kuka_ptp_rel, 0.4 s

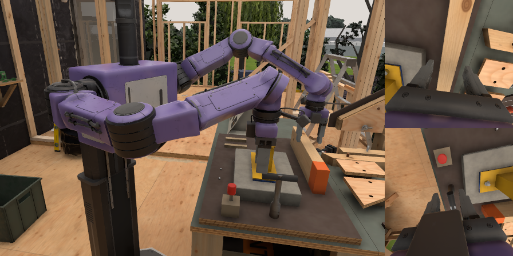R joints 89 15 101 80 -50 -125 -94, 526 -5 183, 1 1 -100, -38 92 0, 44. L joints 132 33 13 74 -16 -73 -45, 582 402 131, 0 0 -100, 92 39 0, 66. Torso joints 776. Base. Camera 703 -625 504, -51 79 -34, 84 54 1

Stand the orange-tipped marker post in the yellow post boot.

R: PTP_REL {A1 -4.56, A2 7.49, A3 -1.42, A4 14.35, A5 -4.48, A6 3.87, A7 4.16}
L: PTP_REL {A1 -0.65, A2 0.04, A3 0.08, A4 -0.20, A5 -0.19, A6 0.50, A7 -0.25}
SET_torso({t1 4.2})
